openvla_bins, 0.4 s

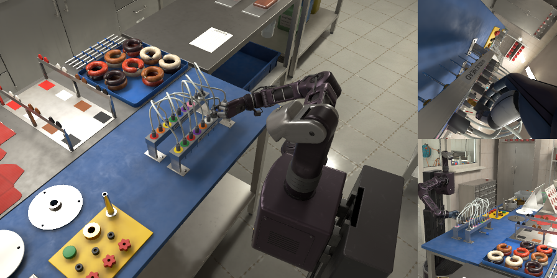R 25 -116 1394, -86 -18 47, -47 63 -62, 10, tips 14 26 104, 20 48 105, 5 49 105, -9 36 47, -18 35 43. Base. Camera 1077, 0 -68 -73

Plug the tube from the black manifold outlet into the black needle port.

129 132 133 128 128 128 0 128 128 128 128 128 128 128 128 128 128 128 128 128 128 128 128 128 128
